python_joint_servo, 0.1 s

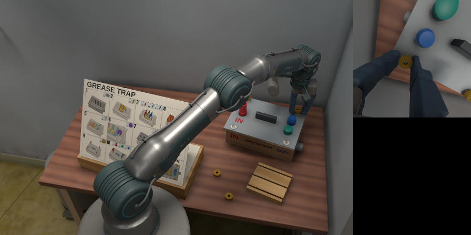R joints 63 64 45 0 71 -40, 366 -674 137, 0 0 -100, 40 92 0, 27. Torso joints 248. Base. Camera -573 -78 1197, 69 -10 -72, -20 -98 -6
arm.servo_j([1.107, 1.109, 0.783, -0.004, 1.248, -0.696])
arm.gripper.move(0.027)
torso.move(0.248)
base.move(0.000, 0.000, 0.000)

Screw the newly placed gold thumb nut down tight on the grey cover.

arm.servo_j([1.105, 1.134, 0.734, 0.002, 1.268, -0.173])
arm.gripper.move(0.023)
